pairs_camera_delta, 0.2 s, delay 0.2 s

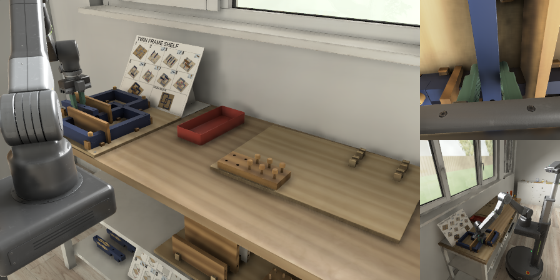R -515 -127 1482, 4 91 41, 63 -34 69, 24. Base. Camera 609, 0 -90 -44

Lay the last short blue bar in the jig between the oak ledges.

position x=+1 y=+12 z=+5 rotation rx=+2.4 ry=-1.0 rz=+2.1 grip=-23 | base forward=+0 left=+0 turn_left=+0.0
